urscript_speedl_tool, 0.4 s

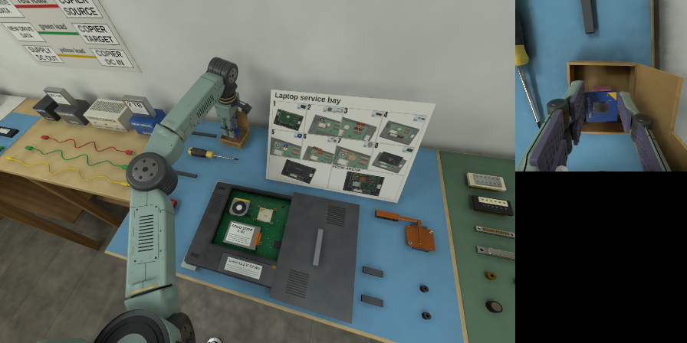R -178 640 630, -11 99 3, 39 1 92, 37. Base. Camera 1562, -10 83 55, 99 12 0

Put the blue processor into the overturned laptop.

speedl(in_tool([-0.110, -0.130, -0.047, 0.00, 0.00, -0.05]), a=5)
rq_move(182)
set_base([0.000, 0.000, 0.000])
